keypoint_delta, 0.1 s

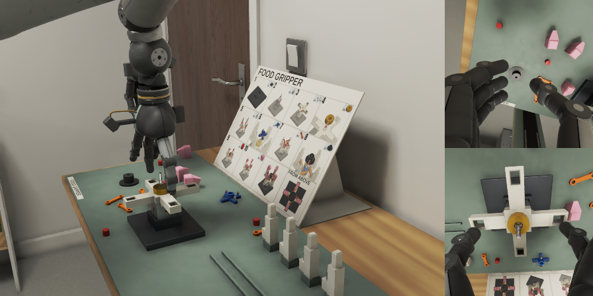R -135 350 884, 0 100 0, -45 0 89, 104, tips 0 -61 146, 23 101 130, 0 61 148, -23 98 133. L -197 300 1181, 0 100 1, 66 1 -75, 28, tips 0 24 145, 23 -22 146, 0 -22 146, -23 -21 146. Base. Camera 479, -1 32 95, 100 4 0

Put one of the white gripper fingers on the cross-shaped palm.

R500500500489501521510501479t500511502i500496504m500481502r500499501 L500500500503501497497501504t500500500i500500500m500500500r500500500 B500500500
